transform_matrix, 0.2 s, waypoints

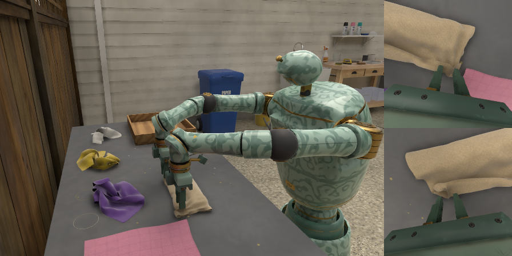R 677 -117 39, 0 0 -100, 0 100 0, 25. L 674 88 39, 0 1 -100, 1 100 1, 24. Base. Camera 886 816 563, -31 -89 -33, -94 33 0
right matrix: -1.000 0.002 0.005 0.677 0.002 1.000 0.004 -0.117 -0.005 0.004 -1.000 0.039; gripper: 0.025
left matrix: -1.000 0.014 0.000 0.674 0.014 1.000 0.005 0.088 0.000 0.005 -1.000 0.039; gripper: 0.024
base: 0.000 0.000 0.000

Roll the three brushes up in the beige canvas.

right matrix: -1.000 0.002 0.003 0.673 0.002 1.000 0.004 -0.116 -0.003 0.004 -1.000 0.054; gripper: 0.028
left matrix: -1.000 0.014 -0.001 0.671 0.014 1.000 0.005 0.087 0.001 0.005 -1.000 0.054; gripper: 0.028
